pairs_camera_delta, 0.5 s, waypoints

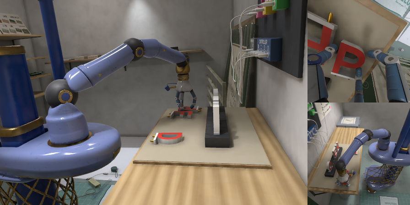R 168 25 1287, 9 97 24, 35 -26 90, 73, tips 0 -65 147, 28 16 147, -31 18 147. Base. Camera 379, -9 -97 -24

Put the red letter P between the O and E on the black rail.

position x=+0 y=+0 z=+0 rotation rx=-0.1 ry=+0.0 rz=+0.2 grip=-17 thumb thumb_x=+0 thumb_y=+5 thumb_z=+0 index index_x=-8 index_y=-5 index_z=+0 middle middle_x=+10 middle_y=-6 middle_z=+0 | base forward=+0 left=-1 turn_left=+0.0
